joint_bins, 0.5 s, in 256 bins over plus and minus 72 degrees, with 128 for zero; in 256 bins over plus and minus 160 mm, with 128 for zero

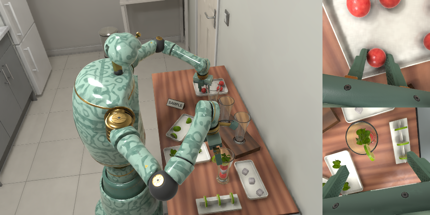R joints 91 67 -61 121 137 -130 -81, 441 -316 238, 18 1 -98, 0 -100 -1, 110. L joints 92 54 -101 90 101 -89 -54, 541 364 25, 10 15 -98, 86 -51 1, 34. Torso joints 286. Base. Camera 228 -1043 1083, 2 77 -64, 99 -9 -8

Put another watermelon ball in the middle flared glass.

128 128 128 128 128 128 128 255 138 130 126 132 137 121 131 72 128 128 128 128
